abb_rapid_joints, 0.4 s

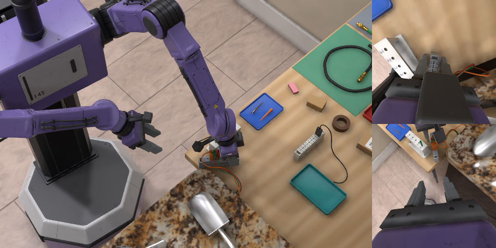R joints 127 7 62 110 81 33 39, 420 156 143, 29 54 -79, 88 -47 0, 46. L joints 136 6 -6 97 -10 -37 79, 542 354 35, 10 19 -98, 88 -47 0, 33. Torso joints 732. Camera 1248 -275 1701, -45 29 -84, 56 83 -1
T_ROB_R: MoveAbsJ [126.7,6.6,62.4,110.0,81.0,32.9,39.3], vmax, fine, tool0;
T_ROB_R: g_MoveTo 45.9;
T_ROB_L: MoveAbsJ [135.7,6.1,-6.0,97.0,-9.8,-37.4,79.2], vmax, fine, tool0;
T_ROB_L: g_MoveTo 33.3;
Set_torso [731.7];

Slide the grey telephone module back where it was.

T_ROB_R: MoveAbsJ [126.7,6.6,62.5,109.9,81.1,33.0,39.1], vmax, fine, tool0;
T_ROB_L: MoveAbsJ [135.9,5.9,-6.0,97.3,-10.4,-36.7,79.5], vmax, fine, tool0;
T_ROB_L: g_MoveTo 30.3;
